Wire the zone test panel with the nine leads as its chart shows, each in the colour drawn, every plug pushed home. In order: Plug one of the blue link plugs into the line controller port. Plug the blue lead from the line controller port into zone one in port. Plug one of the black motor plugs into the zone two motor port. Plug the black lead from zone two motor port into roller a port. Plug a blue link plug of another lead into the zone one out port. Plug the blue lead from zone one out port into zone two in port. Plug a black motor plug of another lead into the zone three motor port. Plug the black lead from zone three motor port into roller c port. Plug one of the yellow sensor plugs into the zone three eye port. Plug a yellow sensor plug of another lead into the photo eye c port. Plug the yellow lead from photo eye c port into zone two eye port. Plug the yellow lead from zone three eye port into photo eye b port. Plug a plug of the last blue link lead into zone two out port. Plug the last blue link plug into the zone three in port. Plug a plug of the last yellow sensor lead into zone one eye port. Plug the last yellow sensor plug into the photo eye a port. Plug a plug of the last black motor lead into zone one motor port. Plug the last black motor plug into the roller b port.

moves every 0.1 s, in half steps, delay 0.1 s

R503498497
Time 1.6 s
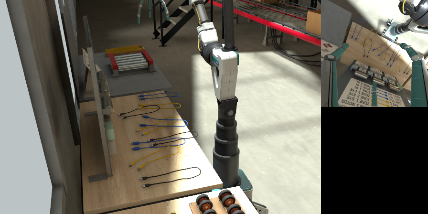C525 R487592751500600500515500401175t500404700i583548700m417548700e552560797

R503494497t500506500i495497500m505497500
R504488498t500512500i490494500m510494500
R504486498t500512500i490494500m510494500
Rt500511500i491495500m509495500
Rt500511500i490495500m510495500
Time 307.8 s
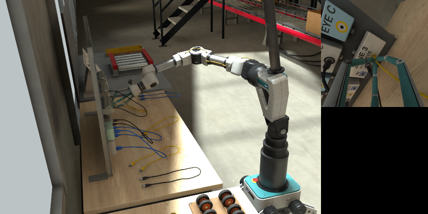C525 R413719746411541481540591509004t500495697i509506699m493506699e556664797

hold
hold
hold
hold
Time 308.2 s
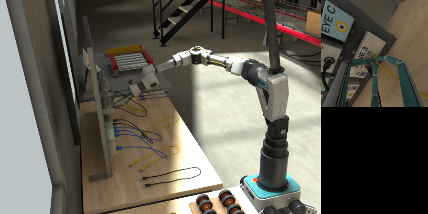C525 R413719746411541481540591509004t500495697i509506699m493506699e556664797

hold
hold
hold
hold
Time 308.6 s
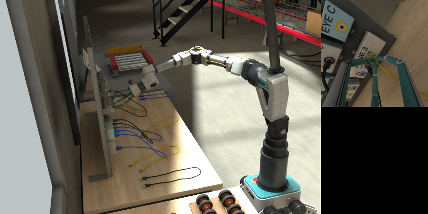C525 R413719746411541481540591509004t500495697i509506699m493506699e556664797

hold
hold
hold
R497494493i491494497m508493497
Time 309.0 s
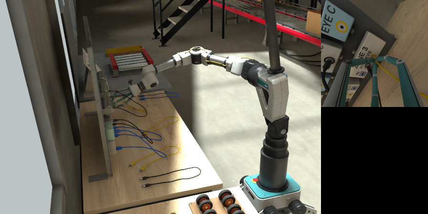C525 R413719746411541481540591509004t500495697i509506699m493506699e556664797

R502496495t500495501i496497499m503496499
R507496497t500490502i504501500m495501500
R514494498t500488503i507504501m492503501
R527488502t500492502i507504501m491503501
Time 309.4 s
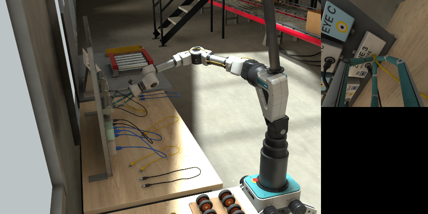C525 R413719746410540480539592509015t500485699i512507699m488507699e556665798

R541478505t500502501i501501501m501499501
R558468511t500506500i500499500
R574462513t500506500i499499500e554496552
R596456517t500506500m505497500e571498564
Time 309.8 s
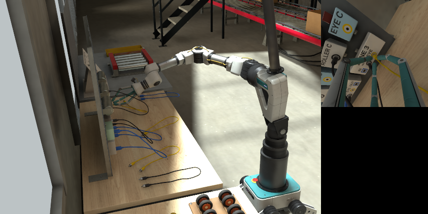C525 R421715748410540480539592509014t500488700i514508700m489506700e563665805

R614450520t500506500m505497500e584500569
R626448524t500506500m505497500e599508574
R631448524t500506500m505497500
R630448522t500506500m505497500
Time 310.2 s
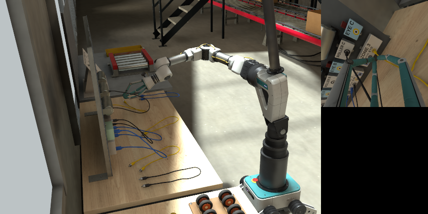C525 R440707752410539481539592508006t500495700i514508700m494504700e578665817

R631448520t500506499m506496499
R631452509m507495499
R631458498501494497500t500506497i494497498m507494496
R620468481506482493500t500505497i493496498m508493496
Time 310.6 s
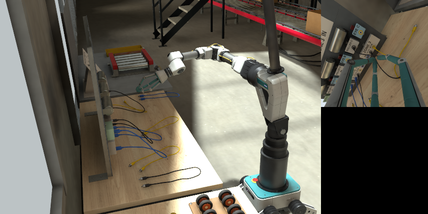C525 R462700755410540480539592509003t500497700i513507699m496505701e596671826

R607478467508468488500
R591492448509460485500t500504498m507494496
R579502433511454485500
R561514423511454485500t500504498
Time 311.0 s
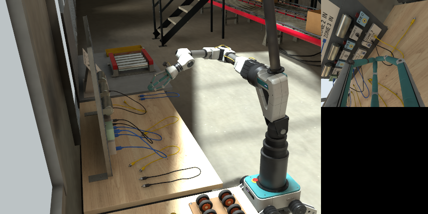C525 R479698747419547466542588521000t500497700i508505698m496505700e605674829

R547522418511454485500
R526534416511454485500
R511542416510454483500t500504498m506495497
R495548414510454483500
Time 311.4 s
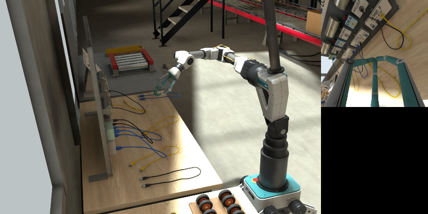C525 R485704733435557450542582538000t500497699i508505698m496505700e599673827

R484554414511454485500t500503498e413474467
R479556416509456485500e408472460
R475556422508460488500
R474554431505474491500m506496498
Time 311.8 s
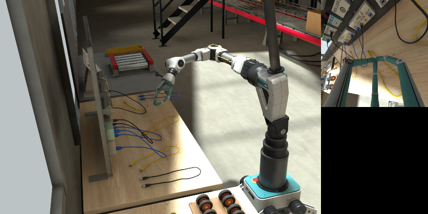C525 R483714719454565439538576553000t500496699i508504698m496504700e584668821

R473554435503486497500
R475552439
R473552440t500503499
R471552445
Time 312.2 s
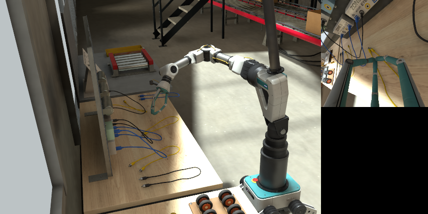C525 R479723708460567437536574556000t500496699i508504698m496505700e573667814

R473546450m505496498
R483532468
hold
R500502494
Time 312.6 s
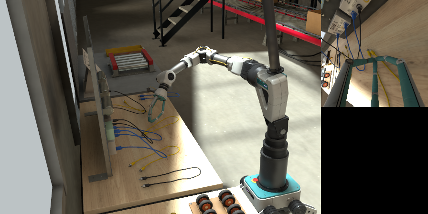C525 R475730702459567437536575556000t500496699i508504698m496505700e567668809

hold
hold
hold
Rt500502499m505497498
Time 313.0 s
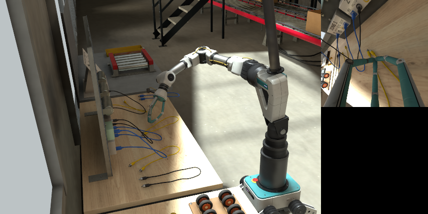C525 R475730702459567437536575556000t500496699i508504698m496505700e567668809

hold
hold
hold
hold
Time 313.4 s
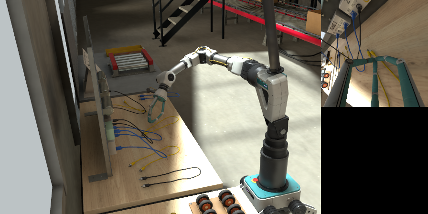C525 R475730702459567437536575556000t500496699i508504698m497505700e567668809

R502496499t500496500i501501501m499500500
Rt500498500i498499501
Ri498499501
Rt500500501i497498501m500499500
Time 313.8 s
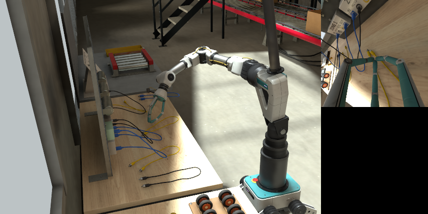C525 R474730702459567437536575556002t500493699i508504699m495505700e567668809

R504498498t500501501i496498501m501499500
Ri495498500m502498500
Rt500500499i497498498m503498498
Rt500505498i491495496m509495496
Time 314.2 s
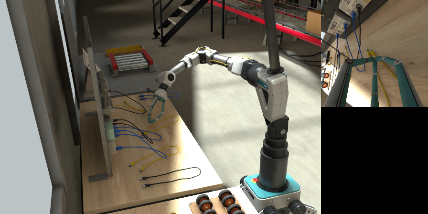C525 R475730702459567437536575556000t500493700i506503700m495504700e567668809

Rt500510496i486492494m514492494
Rt500506498i491496497m508496497
Rt500503499i494497498m506497498
hold
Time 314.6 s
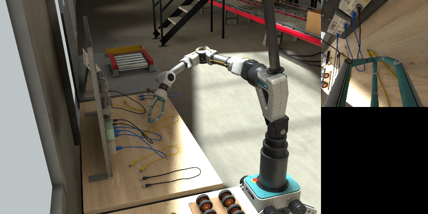C525 R475730702459567438536575556000t500494699i505502700m496503700e567668809

hold
hold
hold
hold
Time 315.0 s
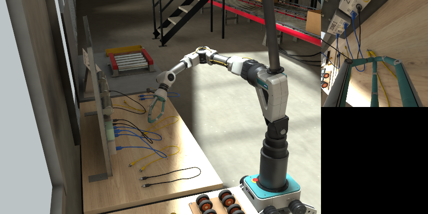C525 R475730702459567438536575556000t500494699i505502700m496503700e567668809

hold
hold
hold
hold
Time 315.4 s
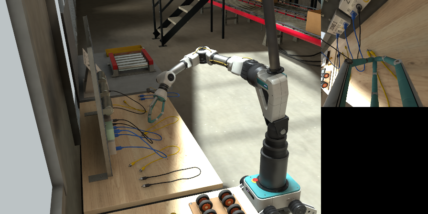C525 R475730702459567438536575556000t500494699i505502700m496503700e567668809

Rm505497498
hold
hold
Ri494497497
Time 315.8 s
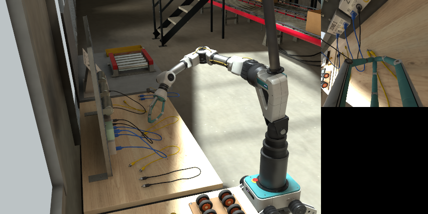C525 R475730702459567438536575556000t500494699i505502700m496503700e567668809

hold
hold
Rt500504499
R500500494
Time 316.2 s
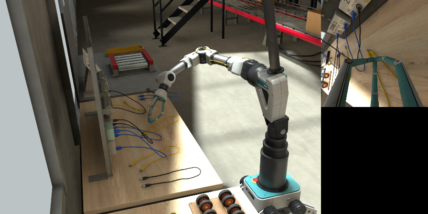C525 R475730702459567437536575556000t500494699i506502700m496503700e567668809

R491506482
R483514470502500499500
R480520463
R480524463
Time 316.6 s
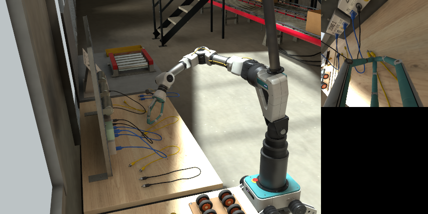C525 R472732698460567438536574556000t500494699i506502700m496503700e564668806

R483524470
R489518479t500503499i495498498m504498498
R497510486t500497500i501501499m498501499
Rt500490500i508505500m490506500
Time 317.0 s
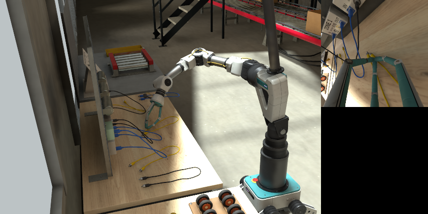C525 R470736695460567438536574557000t500493699i506503699m495504700e560669803

R503498497t500488500i511507500m487507500
hold
Rm496502500
hold
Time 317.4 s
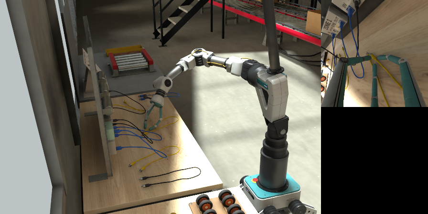C525 R470737694460567438536574557025t500481699i517509699m483511700e560669803

hold
Ri499500500
Rm501499500
hold
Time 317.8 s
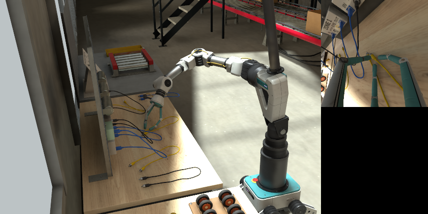C525 R470737694459567438536574557025t500481699i516509699m483510700e560669803

hold
hold
hold
hold
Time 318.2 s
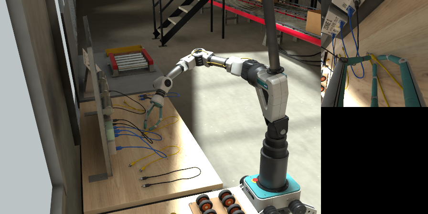C525 R470736694459567438536574557024t500481699i516509699m484510700e560669803

hold
hold
hold
hold
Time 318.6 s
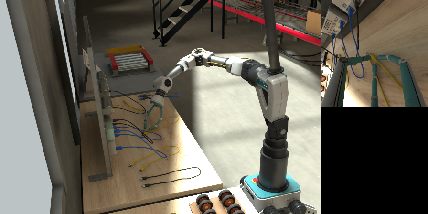C525 R470736694459567438536574557024t500481699i516509699m484510700e560669803

hold
hold
hold
hold
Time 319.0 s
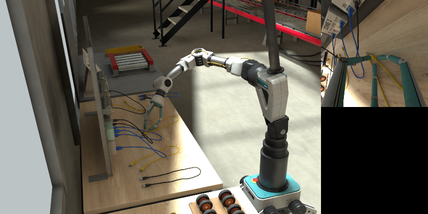C525 R470736694459567438536574557024t500481699i516509699m484510700e560669803

hold
hold
hold
hold
